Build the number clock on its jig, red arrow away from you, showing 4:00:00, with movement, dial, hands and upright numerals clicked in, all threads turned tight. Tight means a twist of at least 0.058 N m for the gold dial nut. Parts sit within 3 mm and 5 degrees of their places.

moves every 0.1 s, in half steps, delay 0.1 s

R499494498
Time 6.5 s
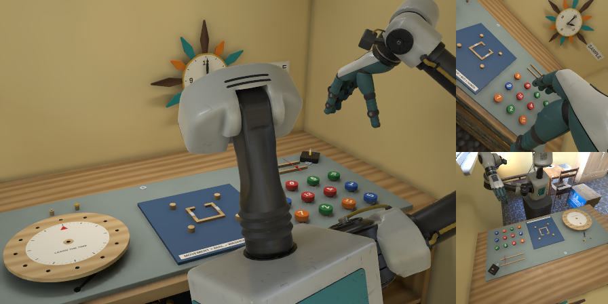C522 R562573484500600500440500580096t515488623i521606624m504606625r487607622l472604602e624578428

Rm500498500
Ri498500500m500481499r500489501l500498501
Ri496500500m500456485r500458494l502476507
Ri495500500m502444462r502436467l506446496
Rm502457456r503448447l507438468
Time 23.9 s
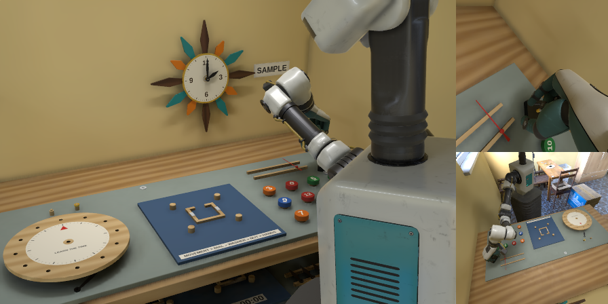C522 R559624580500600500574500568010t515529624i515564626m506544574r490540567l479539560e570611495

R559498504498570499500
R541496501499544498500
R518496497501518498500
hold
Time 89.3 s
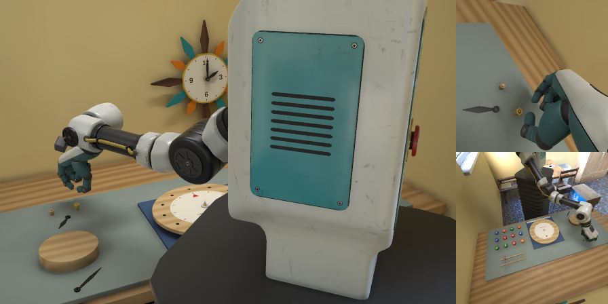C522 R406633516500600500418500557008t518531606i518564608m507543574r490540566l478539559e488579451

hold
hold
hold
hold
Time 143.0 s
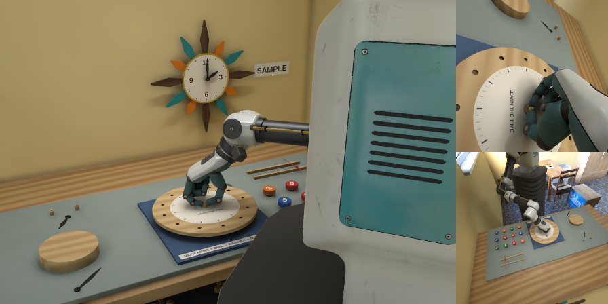C522 R485637506501600500400501509001t516534607i519557609m507544570r490541562l479539556e572576460

R501504496500566500500t503510495i501489494m500500499r500500499
R501504496500544500500
Rt505511494i502488493m500500499r500500499l500500499
hold
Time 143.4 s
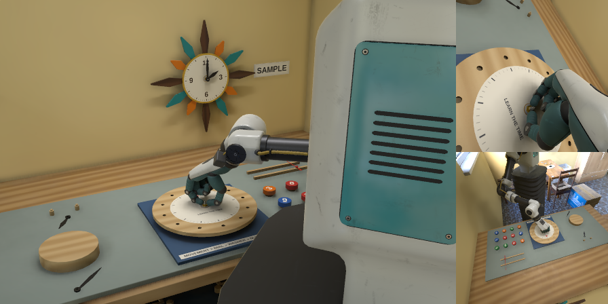C522 R485637506500600500411500545001t515534607i518557608m507544569r490541561l479540555e576581455

Rt505513493i503487493m500500499r500500499
hold
R500502494500496500500t502507497i501493497
R500498494500486500500t499500500i500499500
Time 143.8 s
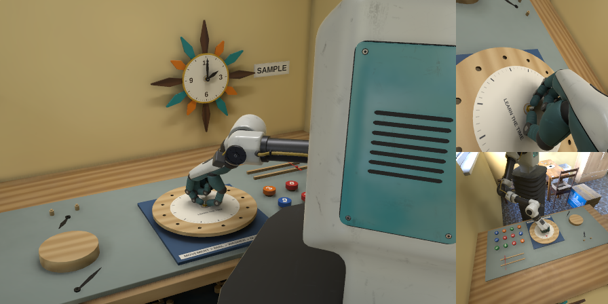C522 R486637507500600500411500546001t516534607i518557608m507544568r490541560l478540555e576581454

R500498494501468498500t500498500i500502500m500500501
R500500494499444498500t500495501i500504499
R499498496499430498500t500496500
R497496497500428500500t500499500
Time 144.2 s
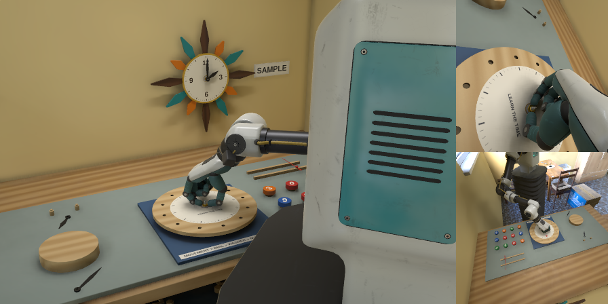C522 R485637506501600500402501520006t515531607i518559607m507544569r490541560l478540554e576578457

R497496497499436502500i499503501m500500501r500500501l500500501
R497496497499458502500t501502499m500500503r500500502l500500502
Rt502501499m500500504r500499504
R499496498500496500500t502501500m500500504r500499504l500500502
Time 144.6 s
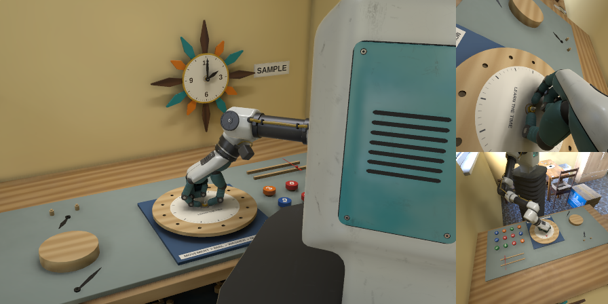C522 R485637506500600500401500484007t516531607i518562608m507543570r490541562l478540556e569575462

Rl500500502
R501496498i500499499r500500502
Rt500505500i501494500m500500501l501499502
Rl501499502
